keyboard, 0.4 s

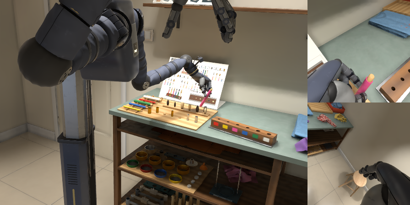R 87 62 598, 0 100 0, 100 0 -9, 96, tips 15 -12 123, 21 106 124, 4 106 125, -13 107 122, -28 104 102. L 315 491 1566, 16 85 -50, -85 -14 -51, 3, tips 15 -34 125, 16 -61 126, 7 -44 68, -10 -41 61, -21 -40 55. Base. Camera 643, 1 33 94, 100 -3 0

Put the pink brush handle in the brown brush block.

L> d59 r6 s71 k11 e5 l9 x3
